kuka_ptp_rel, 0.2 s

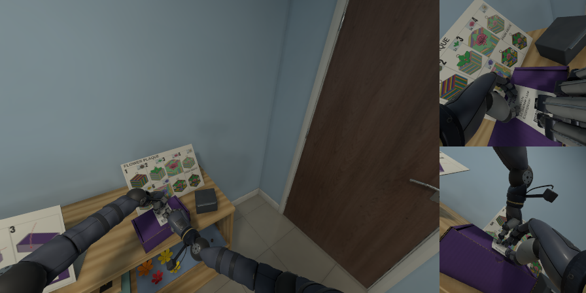R joints 26 9 -55 71 -94 -21 121, 622 75 108, 73 39 -57, 49 29 82, 15, tips 15 31 124, 24 62 125, 6 61 125, -10 41 66, -21 40 59. L joints 64 20 -78 55 56 -42 20, 705 112 91, 1 0 -100, -93 36 -1, 25, tips 13 -25 124, 23 -65 125, 6 -65 124, -10 -41 61, -22 -40 55. Torso joints 808. Base. Camera 131 -27 727, 84 -26 -48, -29 -96 0

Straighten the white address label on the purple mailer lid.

R: PTP_REL {A1 -0.43, A2 0.22, A3 0.29, A4 0.69, A5 0.41, A6 0.17, A7 -0.75}
R: GRIP(15.0)
R: SET_little({little_x -0.4, little_y -1.1, little_z 0.8})
L: PTP_REL {A1 -0.01, A2 -0.01, A3 0.01, A4 -0.06, A5 0.06, A6 0.03, A7 -0.08}
L: GRIP(25.7)
L: SET_thumb({thumb_x 0.0, thumb_y 1.1, thumb_z 0.9})
L: SET_middle({middle_x -0.1, middle_y -2.1, middle_z 0.5})
L: SET_ring({ring_x 0.0, ring_y -0.2, ring_z 1.3})
